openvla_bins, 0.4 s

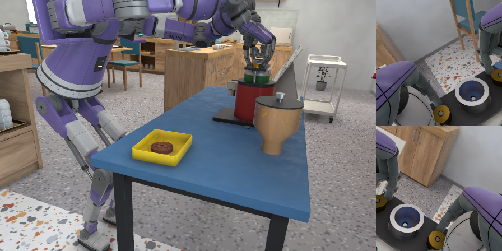R 226 -208 878, 1 85 53, 97 13 -22, 17, tips 16 24 124, 15 70 125, 7 43 74, -10 40 66. L 267 -243 979, -14 98 17, -88 -20 44, 18, tips 15 -24 124, 15 -70 125, 7 -44 74, -10 -40 66. Base. Camera 1057, 4 -94 -34

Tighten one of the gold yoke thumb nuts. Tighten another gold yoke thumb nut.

128 128 128 128 128 128 28 128 133 128 128 125 128 128 128 128 128 128 128 128 128 128 128 128 128 25 128 123 128 128 133 128 128 128 128 128 128 128 128 128 128
